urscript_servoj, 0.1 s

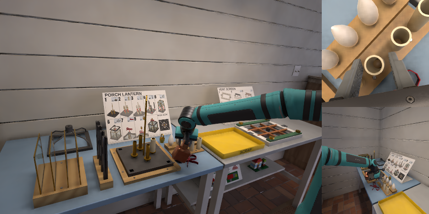R joints -10 -6 120 -32 55 -103, 633 1 58, 31 -38 -87, -77 -64 0, 42. Base. Camera 78 728 555, 69 -65 -31, -67 -74 7
servoj([-0.1707, -0.0966, 2.0872, -0.5546, 0.9531, -1.8060])
rq_move(159)
set_base([0.000, 0.000, 0.0000])

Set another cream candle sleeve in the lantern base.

servoj([-0.1696, -0.0962, 2.0855, -0.5534, 0.9550, -1.8088])
rq_move(207)
set_base([0.000, 0.000, -0.0001])
